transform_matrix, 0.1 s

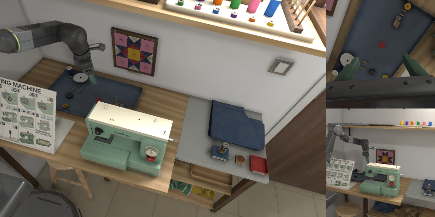R 647 -202 224, 19 -8 -98, -82 -56 -12, 95. Base. Camera -12 -621 892, 64 5 -77, 22 -97 12
matrix: 0.538 -0.821 0.193 0.647 -0.825 -0.559 -0.079 -0.202 0.173 -0.117 -0.978 0.224; gripper: 0.095
base: 0.000 0.000 0.000

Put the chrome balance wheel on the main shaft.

matrix: 0.605 -0.787 0.122 0.684 -0.789 -0.613 -0.044 -0.157 0.109 -0.070 -0.992 0.188
